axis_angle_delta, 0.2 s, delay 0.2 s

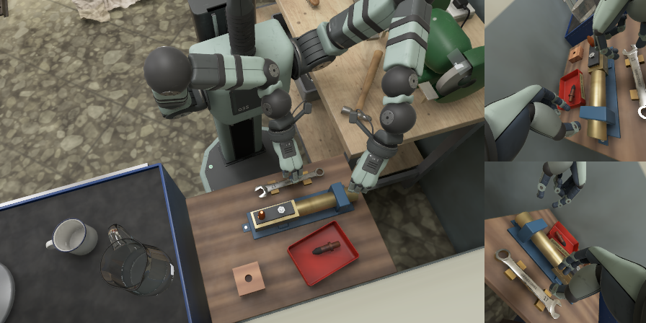R 369 11 112, 2 -1 -100, 100 -5 3, 26, tips 13 20 104, 20 59 105, 5 59 105, -8 34 55. L 469 135 138, -1 -1 -100, -66 75 0, 14, tips 13 -20 104, 13 -58 105, 6 -36 62, -8 -34 55. Base. Camera 664 -186 937, -40 9 -91, 35 93 -6

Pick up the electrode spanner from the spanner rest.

right position: 0.1 -0.2 -6.0; rotation: -0.69 0.72 -0.08 0.1; gripper: 3.0; thumb: 0.0 -0.2 0.0; index: 0.0 0.2 0.0; middle: 0.0 0.1 0.0; ring: 0.0 0.0 0.1
left position: 0.1 0.3 0.0; rotation: 0.97 0.21 -0.10 0.4; thumb: 0.0 0.0 0.0; index: 0.0 0.0 0.0; middle: 0.0 0.0 0.0; ring: 0.0 0.0 -0.1
base: 0.0 0.0 0.0
